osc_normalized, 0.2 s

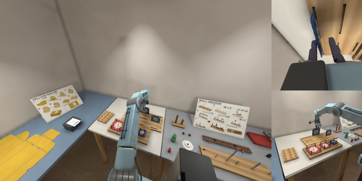R 157 -720 121, 0 -10 -100, 0 100 -10, 30. Base. Camera -29 99 818, 30 -82 -50, -94 -34 0

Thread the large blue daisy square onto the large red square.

[0.000, 0.000, 0.000, 0.000, 0.000, 0.000, 1.00, 0.000, 0.000, 0.000]
